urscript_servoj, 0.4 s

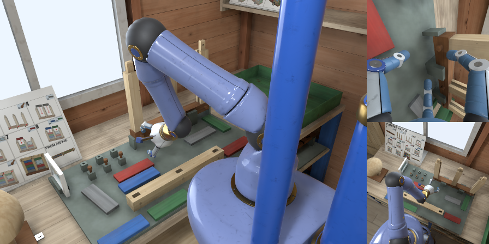R joints -32 53 -28 134 0 -50 66, 556 10 857, 77 -6 -63, 46 -64 62, 77, tips 0 -47 147, 41 24 147, -41 23 147. Torso joints 581. Base. Camera -272 500 1519, 67 -52 -53, -63 -78 -3
servoj([-0.5665, 0.9297, -0.4928, 2.3304, -0.0026, -0.8771, 1.1508])
rq_move(116)
set_thumb([0.000, -0.047, 0.147])
set_index([0.041, 0.024, 0.147])
set_middle([-0.041, 0.023, 0.147])
set_torso([0.581])
set_base([0.000, 0.000, 0.0000])

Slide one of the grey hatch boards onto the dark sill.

servoj([-0.4813, 0.7914, -0.4862, 2.2445, -0.2738, -0.4540, 1.1002])
rq_move(115)
